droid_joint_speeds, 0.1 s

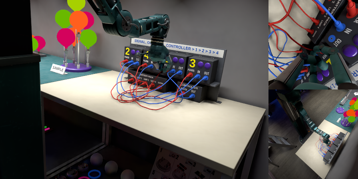R joints 7 37 63 0 -106 -5, 646 -62 129, 57 -1 -82, 82 -3 57, 16, tips 0 30 107, 8 5 149, -8 5 149. Torso joints 740. Base. Camera -373 -567 367, 80 52 -29, 56 -82 8

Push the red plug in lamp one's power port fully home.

[-0.01, 0.11, -0.17, 0.00, 0.07, 0.01, 0.83, 0.000, 0.000, 0.000, 0.000, 0.000, 0.000, 0.000, 0.000, 0.000, 0.000, 0.000, 0.000, 0.00]
